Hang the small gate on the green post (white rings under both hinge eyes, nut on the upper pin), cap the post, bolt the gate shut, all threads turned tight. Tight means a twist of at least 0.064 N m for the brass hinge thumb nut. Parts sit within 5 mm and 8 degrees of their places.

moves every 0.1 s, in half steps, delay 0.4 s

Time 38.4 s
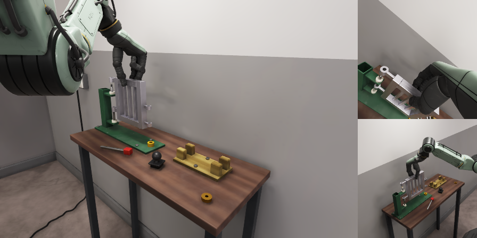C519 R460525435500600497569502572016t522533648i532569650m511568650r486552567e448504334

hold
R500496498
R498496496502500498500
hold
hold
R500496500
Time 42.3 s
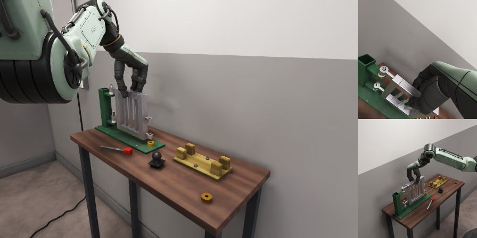C519 R461535435499600499566501575019t522531649i532570650m511569650r486552567e448506329

Rt498493500i499512500m498514499r500497507
Rt498495500i498511500m498512500r500497508
Rt498499500i498506500m497507501r500498508
Rt499502500r500499506
R500496500t499504500
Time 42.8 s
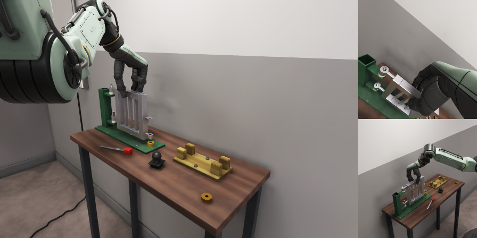C519 R460535436499600499567501575028t522528648i533576650m512575649r486551569e448506329

R500484498
R504470496m500499500
R511462485
R518460474
R518472472
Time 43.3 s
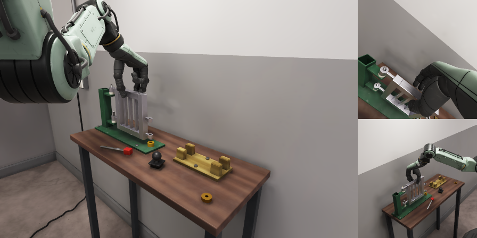C519 R460534435499600499567501575038t520527648i531584650m509585650r486548579e448506330

R514484477
R509494487
hold
hold
hold
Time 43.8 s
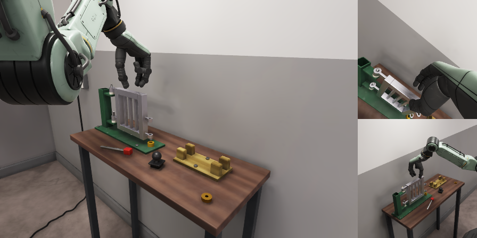C519 R463526431499600499566501575037t520528648i531584650m509584650r486548579e449506329

hold
Rt500496501i499506501m499496497
Rt499484503i496520503m498480484
Rt500471501i494530501m498471464
Rt500467499i494533498m500474453
Rt501474497i493522496m501490462
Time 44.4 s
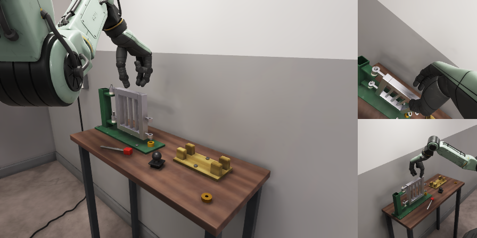C519 R464525429499600499567501575037t520528648i531584650m509584650r486548579e450506328

Rt500485497i494512497m501500477
Rm501500489
Rm500499494
R502500498500498500500t500505501i500499500
R513506485500492500500t500509501i500496501
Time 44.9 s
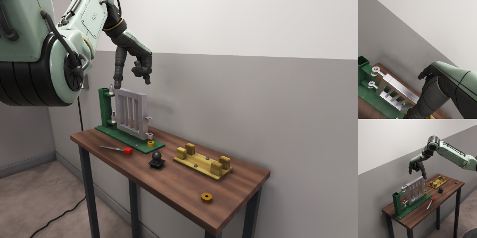C519 R464525429499600499567501575079t520490648i522624649m507553598r486548579e450506328

R528516470502486500500t500511501i500494501
R544528452502482500500t500511500i500493500
R555536437500478500500t500511500i500494499
R561542431500474500500t500511500
R563542431500474500500t500510498i500495499
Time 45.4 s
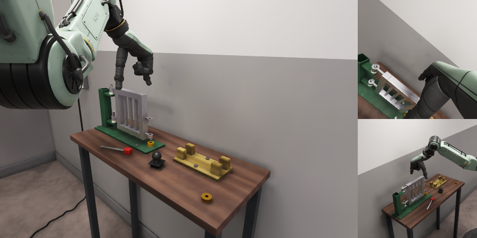C519 R466526427500600499563501577072t520494649i520618651m508552590r486548579e450507326

R563542431500474500500t500510491i499493499
R560544429500474500500t501511484i499490496
R558544427502476498500t502509482i500489490
R558544427500476498500t502505488i502490485
R556544425500476500500t501505495i502491485
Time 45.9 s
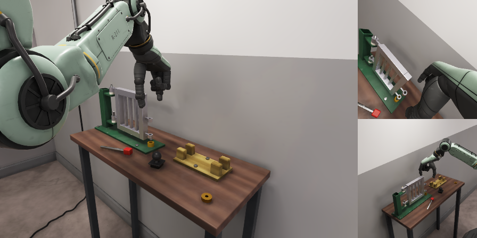C519 R482536409499600499544501590050t520511648i520608650m508552590r486548579e453511305

R552544424500476500500t500506499i502491490
R550544422500476498500t500504499i500499501
R550544422498478498500t501509497i500494502m500500497r500501498
R548544420498480498500t500498500i500500499m501500500r500500501
R543544418498478500500t500499501m500500501r500500501
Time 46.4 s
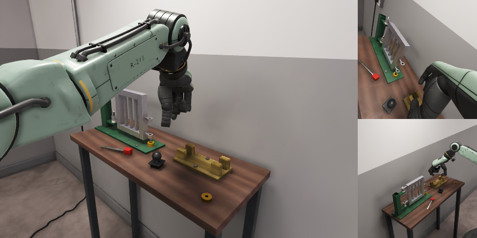C519 R498549388499600501521500598029t522524629i521590633m508552590r486548579e448512291

R541544418498478500500t500498501i500502497
R544544420498480498500t500499500i500498499
R542546422498480498500t501507498i502490497m500500498r500500498
R536548431496482498500t500501500i500499500m501500500r501500500
R522546456496488500500i500501500r500500501
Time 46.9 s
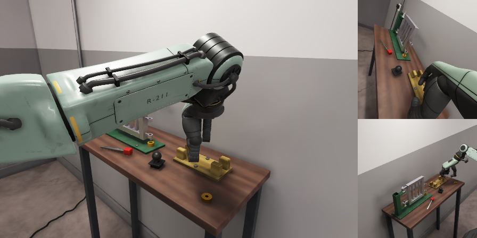C519 R510561366499600501499499600024t522527629i522587631m508552589r486548580e443512289

R510538481t500497501m500500501r500500501
R503522494
R500506498498500498500t500499500
hold
hold
